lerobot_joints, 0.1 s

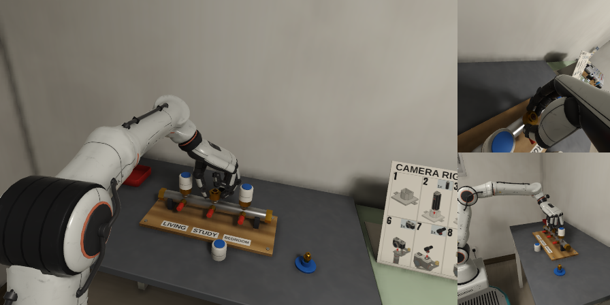R joints 5 14 82 -60 83 50, 675 -165 100, 1 -1 -100, 34 -94 1, 28, tips 21 41 176, 34 90 178, 9 90 177, -14 57 88, -30 57 79. Torso joints 223. Base. Camera -55 -201 595, 90 0 -44, 4 -100 8
{"j1.pos": 4.8, "j2.pos": 13.8, "j3.pos": 81.9, "j4.pos": -59.7, "j5.pos": 82.5, "j6.pos": 50.4, "grip.pos": 20, "thumb_x.pos": 21.0, "thumb_y.pos": 41.2, "thumb_z.pos": 176.1, "index_x.pos": 34.1, "index_y.pos": 90.0, "index_z.pos": 177.7, "middle_x.pos": 8.6, "middle_y.pos": 90.0, "middle_z.pos": 177.0, "ring_x.pos": -13.9, "ring_y.pos": 56.9, "ring_z.pos": 88.0, "little_x.pos": -29.8, "little_y.pos": 56.8, "little_z.pos": 78.9, "t1.pos": 223.0, "forward.pos": 0.0, "left.pos": 0.0, "turn_left.pos": 0.0}

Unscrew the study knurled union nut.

{"j1.pos": 5.2, "j2.pos": 13.2, "j3.pos": 82.8, "j4.pos": -58.6, "j5.pos": 80.6, "j6.pos": 49.2, "grip.pos": 9, "thumb_x.pos": 26.2, "thumb_y.pos": 84.8, "thumb_z.pos": 158.3, "index_x.pos": 30.0, "index_y.pos": 67.0, "index_z.pos": 169.7, "middle_x.pos": 8.0, "middle_y.pos": 70.8, "middle_z.pos": 168.4, "ring_x.pos": -13.9, "ring_y.pos": 57.9, "ring_z.pos": 84.1, "little_x.pos": -29.8, "little_y.pos": 57.7, "little_z.pos": 76.0, "t1.pos": 223.0, "forward.pos": -0.1, "left.pos": -0.1, "turn_left.pos": 0.0}
